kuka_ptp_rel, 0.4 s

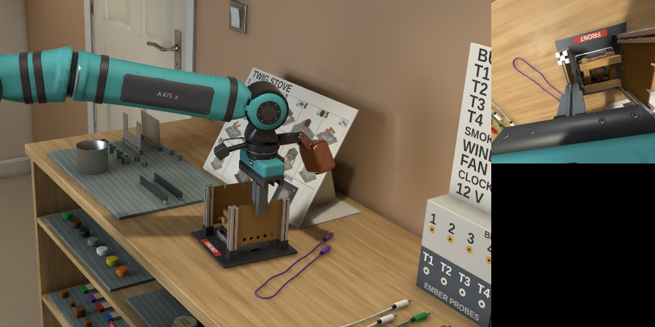R joints 41 4 96 0 79 -16, 541 -420 111, 1 0 -100, 43 90 0, 2. Base. Camera -669 -1296 795, 74 56 -36, 62 -79 4

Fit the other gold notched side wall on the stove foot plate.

PTP_REL {A1 0.01, A2 0.02, A3 0.25, A4 0.00, A5 -0.27, A6 -0.02}
GRIP(0.0)
